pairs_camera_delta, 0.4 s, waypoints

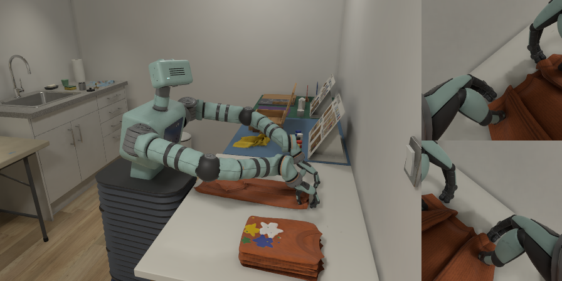R 370 244 1235, 6 85 53, 95 11 -28, 30, tips 13 18 104, 18 61 105, 4 61 105. L 412 198 1352, -5 98 18, -95 -11 29, 30, tips 13 -18 104, 18 -60 105, 4 -61 105. Base. Camera 690, -3 -94 -35

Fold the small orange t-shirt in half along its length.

R: position x=+0 y=+2 z=+1 grip=-1 thumb thumb_x=+0 thumb_y=+1 thumb_z=+1 index index_x=+0 index_y=+0 index_z=+0 middle middle_x=+0 middle_y=+0 middle_z=+0 | L: position x=-1 y=+4 z=+1 rotation rx=+0.0 ry=+0.0 rz=-0.1 grip=+1 thumb thumb_x=+0 thumb_y=+0 thumb_z=+1 index index_x=+0 index_y=+0 index_z=+0 middle middle_x=+0 middle_y=+0 middle_z=+0 | base forward=+0 left=+0 turn_left=+0.0
